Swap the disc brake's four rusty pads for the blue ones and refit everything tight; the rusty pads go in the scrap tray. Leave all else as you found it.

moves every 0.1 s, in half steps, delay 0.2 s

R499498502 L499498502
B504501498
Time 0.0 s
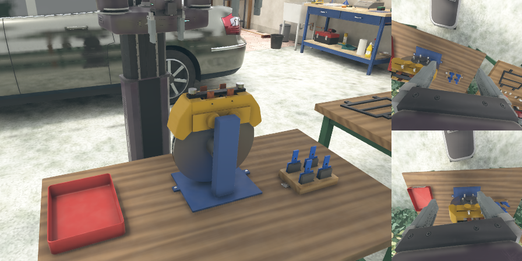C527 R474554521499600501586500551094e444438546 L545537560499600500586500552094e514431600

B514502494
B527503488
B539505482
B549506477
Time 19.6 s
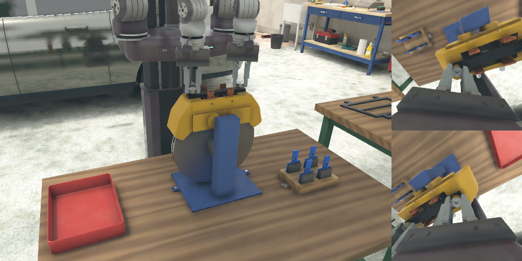C527 R496582473500600501400500498035e471466501 L534581488500600501401500515023e532464523

hold
hold
R499500502500506500500 L499498502498508499500
R498498503500546500500 L500498504498546499500
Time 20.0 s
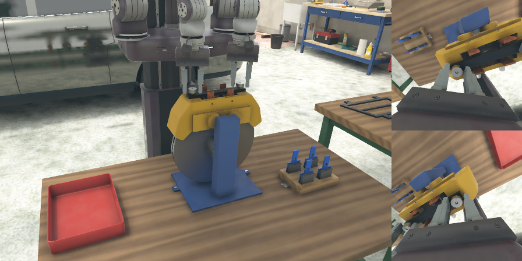C527 R496582472500600500400500498035e470466501 L534582488500600501401500515035e532464523

R500498504500588500500 L500498504500588500500
R501498503500608500500 L499498502500608500500
R500500500501610498500 L499498502500610500500
R499500502501612498500 L499498502500612500500
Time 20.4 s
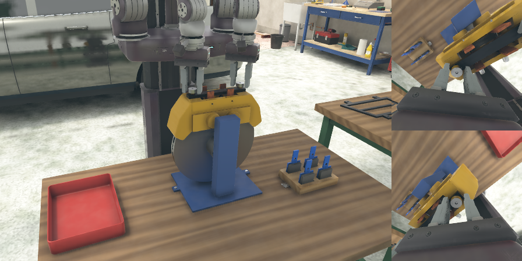C527 R496582473500600500408500539035e471466501 L534582488500600500417500555035e532464523

R499498502500612500500 L499498502500612500500
R499498502500612500500 L499498502501612498500
R499498502501610498500 L499498502501610498500
R499498502501610498500 L499500502500612500500
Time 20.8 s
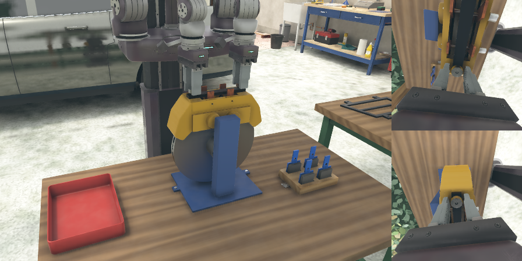C527 R496582472500600500467500594035e471466501 L534582488500600500484500599035e532464523

R499498502500612500500 L499500502500612500500
R499500502500612500500 L499498502500610500500
R499500502501612498500 L499498502500610500500
R499498502501612498500 L501498503500612500500
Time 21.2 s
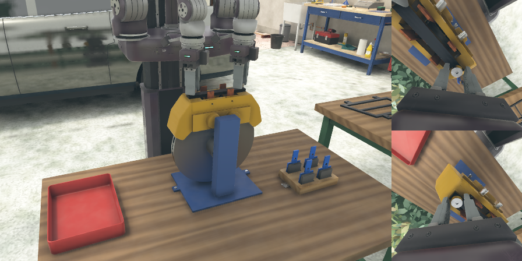C527 R496582472500600500546501589035e471466501 L534582488500600500562500579035e532464523

R499498502501612498500 L499498502500612500500
R498498503501610498500 L499498502498612499500
R498498503501612498500 L499498502498614499500
R499498502500612500500 L499498502501612498500
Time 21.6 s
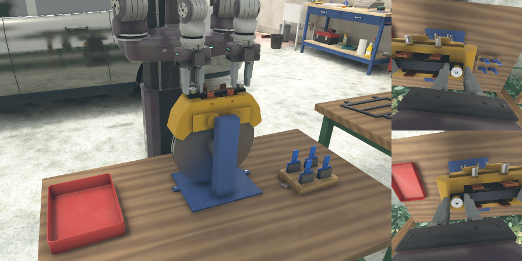C527 R496582472500600500597500526035e470466501 L534582488500600500600500508035e532464523

R499500502500612500500 L499500502501610498500
R499500502501610498500 L499500502500610500500
R499498502501612498500 L501498503500612500500
R501498503501612498500 L499498502499612497500
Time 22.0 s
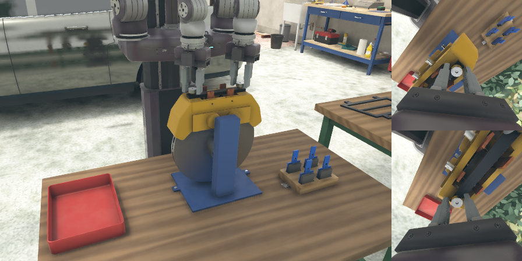C527 R496582473500600500585500447035e471466501 L534582488500600500574500433035e532464523

R501498503500612500500 L499498502499612497500
R498498503500612500500 L498498503500612500500
R499498502501612498500 L501498503500612500500
R499500502501610498500 L499500502500612500500
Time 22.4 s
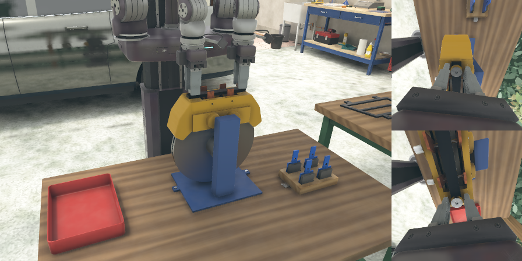C527 R496582473500600500518500402035e471466501 L534581488500600500500500400035e532464524

R499500502500604500500 L499500502500604500500
R499498502500566500500 L499498502500566500500
R499498502500526500500
L499498502
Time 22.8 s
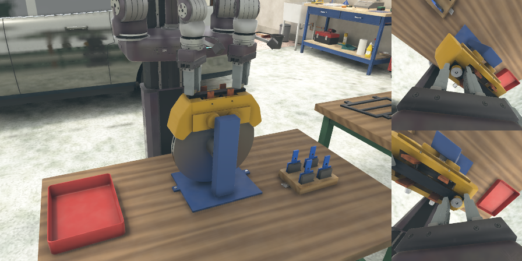C527 R496582472500600500445500416035e470466501 L534582488500600500431500428035e532464523

hold
R499498502500498500465 L499500502498500499465
hold
R500498504500492500500 L498500503500492500500
